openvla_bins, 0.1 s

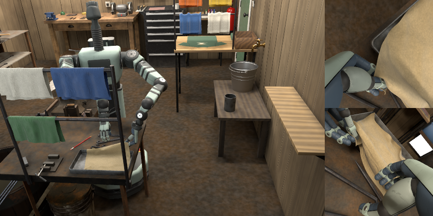R -320 173 1689, 15 85 50, -4 51 -86, 48, tips 12 9 104, 17 69 105, 3 70 105, -11 70 102. L -223 211 1626, -87 49 3, -48 -84 -24, 0, tips 12 -39 105, 19 -44 106, 3 -38 104, -11 -38 102. Base. Camera 1724, -4 -88 -47

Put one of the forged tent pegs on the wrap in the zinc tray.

131 131 127 126 118 129 156 128 128 128 128 128 128 128 128 128 128 129 128 128 128 128 128 128 128 0 128 128 128 128 128 128 128 128 128 128 128 128 128 128 128
